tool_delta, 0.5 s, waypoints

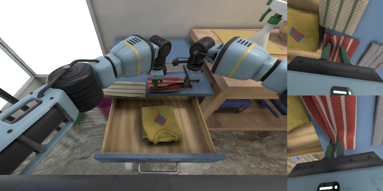R 224 435 414, -1 100 2, -3 -2 100, 9. L 58 428 406, 0 100 0, -3 0 100, 28. Base. Head 0 52. Camera 570, 0 79 62, 100 0 0

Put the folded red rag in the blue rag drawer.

R500498505501500500499 L501496495500500500512 B500500500
